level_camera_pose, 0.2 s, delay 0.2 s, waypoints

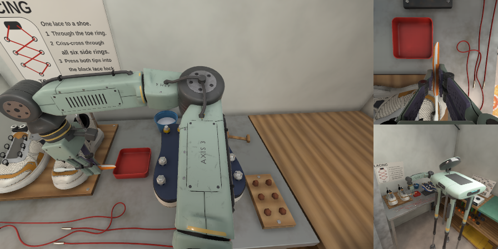R -285 426 304, 19 98 3, 6 1 -100, 11. Base. Head 6 40. Camera 519, 0 64 77, 100 0 0
R429606326519598503506501400011 B500500500 E500500

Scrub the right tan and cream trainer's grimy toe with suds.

R427607325517599501499501400000 E500499
